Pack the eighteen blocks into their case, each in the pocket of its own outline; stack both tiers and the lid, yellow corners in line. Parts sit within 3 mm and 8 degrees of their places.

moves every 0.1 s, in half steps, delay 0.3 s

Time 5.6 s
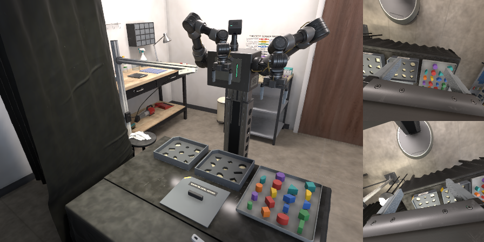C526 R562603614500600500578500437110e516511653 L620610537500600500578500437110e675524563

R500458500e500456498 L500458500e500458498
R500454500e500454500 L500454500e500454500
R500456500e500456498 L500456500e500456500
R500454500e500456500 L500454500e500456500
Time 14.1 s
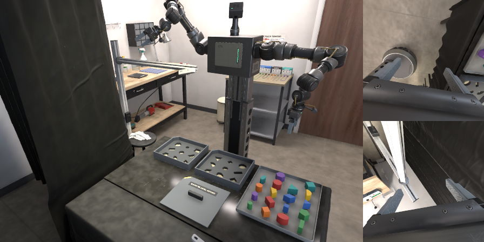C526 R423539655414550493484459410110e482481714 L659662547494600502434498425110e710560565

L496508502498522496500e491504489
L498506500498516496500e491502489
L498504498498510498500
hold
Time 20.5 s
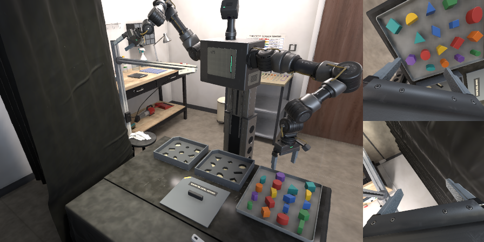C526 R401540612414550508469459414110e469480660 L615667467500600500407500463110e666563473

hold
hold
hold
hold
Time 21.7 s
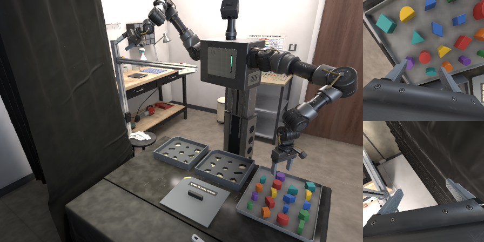C526 R401539612414550507469459414110e469480660 L613679468500600500407500464073e661567470

L500518502
L500508500
hold
hold
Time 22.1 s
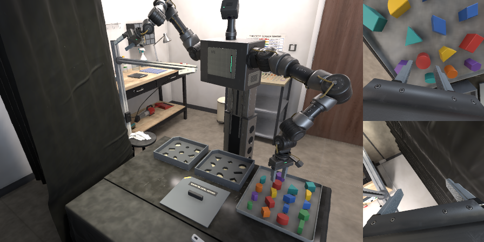C526 R401539612414550507469459414110e469480660 L612689468500600500406500465054e655573468

hold
hold
L500518500
L498536500
L498538500
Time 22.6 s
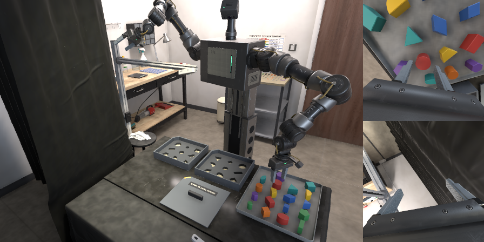C526 R401539612414550507469459414110e469480660 L612689468500600500406500465054e655574468

L500526500
L500512500
hold
hold
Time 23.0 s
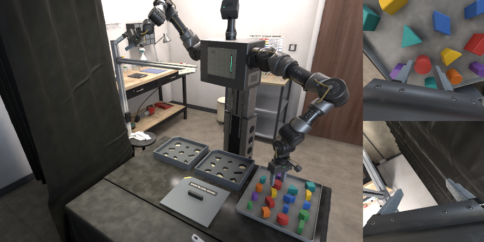C526 R401539612414550507469459414110e469480660 L612695468500600500406500465054e652577467

L500500500500500500460
L500500500500500500460
L500500500500500500460
L500500500500500500460
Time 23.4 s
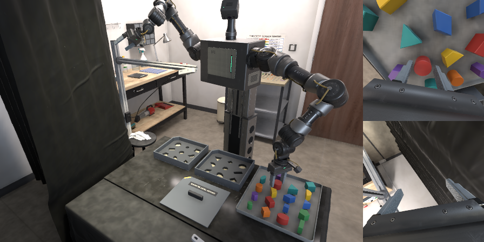C526 R402539612414550507469459414110e469480660 L612696468500600500406500465054e652578467

L502500500500498500490
L500500500500500500490
L500496500500500500490
L500472500
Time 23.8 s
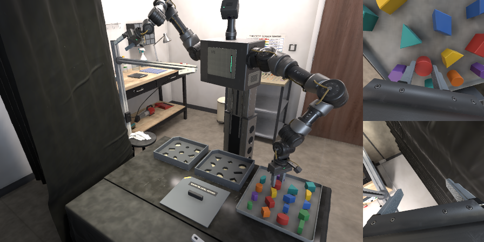C526 R401539612414550507469459414110e469480660 L612696468500600500406500465040e652578467

L498446502
L488428517500502500500
L471424535500506498500
L451440557500508498500
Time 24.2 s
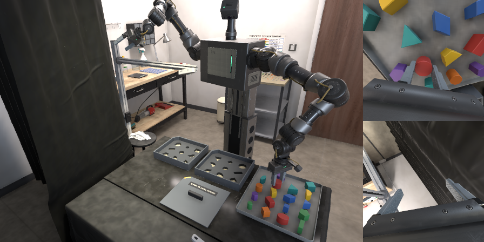C526 R401539612414550507469459414110e469480660 L612693468500600500407500465040e653577468

L437462573500510500500e456510480
L430484583502510500500
L428492584500510500500
L428496586500510500500
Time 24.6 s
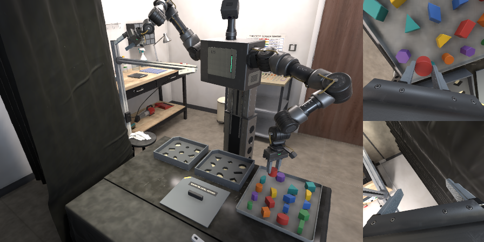C526 R402539612414550507469459414110e469480660 L605680476500600500405500468040e655572468

L428498586500510500500
L430504583502510500500
L432514581502510500500
L450532561500508498500e400550504
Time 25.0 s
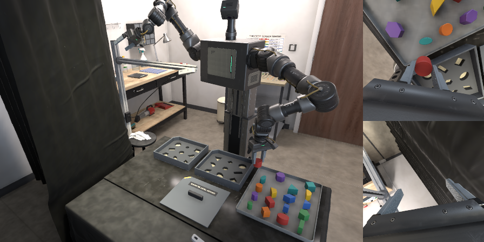C526 R401539612414550507469459414110e469480660 L591678492500600500403499475040e640579463

L468546539e437546510
L488546517500502500500e479532512
L499536506
L502522500
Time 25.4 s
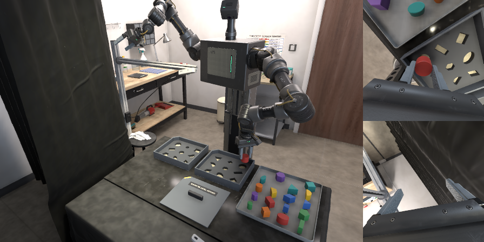C526 R401539612414550507469459414110e469480660 L580682506500600500402500481040e617590462

L500516498
L500508500
hold
L500500500
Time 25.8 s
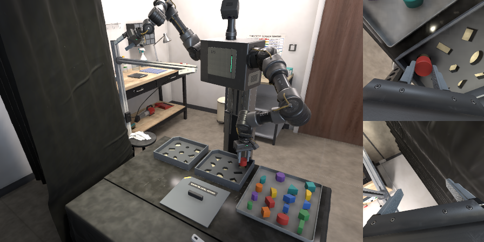C526 R402539612414550507469459414110e469480660 L579689508500600500402500481040e615595464

hold
hold
L500506500
L500514500
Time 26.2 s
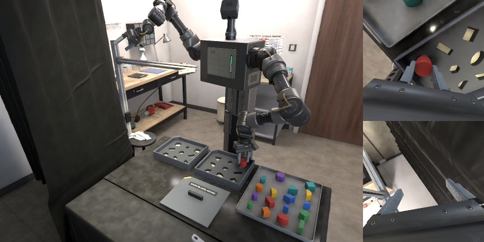C526 R401539612414550507469459414110e469480660 L579690508500600500402500481040e615595464

L500518500
L500520500
L502520500
L500520500
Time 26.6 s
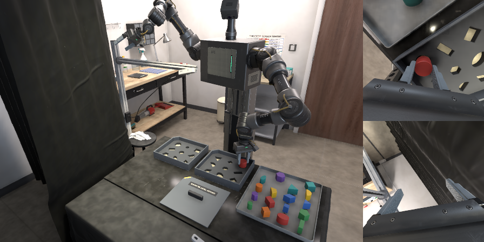C526 R401539612414550507469459414110e469480660 L579692508500600500402500481040e615596464

L500514500
hold
hold
L500502500500500500511
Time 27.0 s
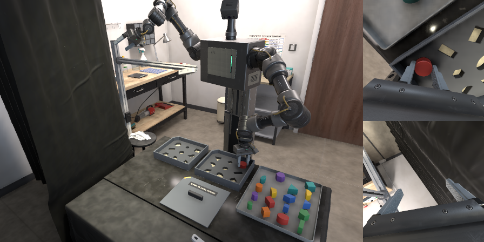C526 R402539612414550507469459414110e469480660 L579696508500600500402500481040e616598465

hold
hold
hold
L500494502
L500472502
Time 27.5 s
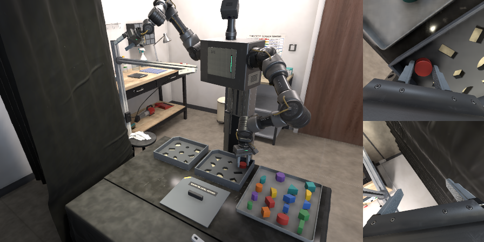C526 R401539612414550507469459414110e469480660 L579696508500600500402500481051e616599465

L500446496
L501432470500502500500
L504434441500504500500
L507456413500506500500
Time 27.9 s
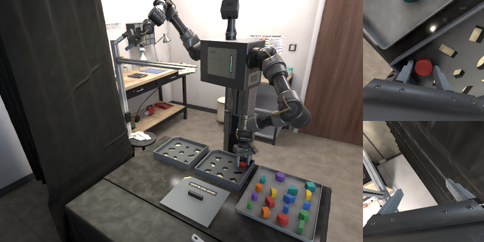C526 R401539612414550507469459414110e469480660 L579694508500600500402500481051e616598465

L508480399500506500500
L507496389500506500500
L507500387500506500489e538462496
L507500387500506500500
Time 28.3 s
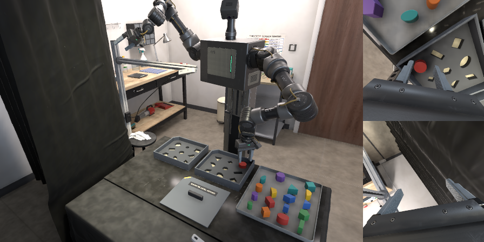C526 R401539612414550507469459414110e469480660 L579682498500600500401500484051e622588461

L507500389500506500500
L507498389
L507498387498504500500
L507500387498506500500
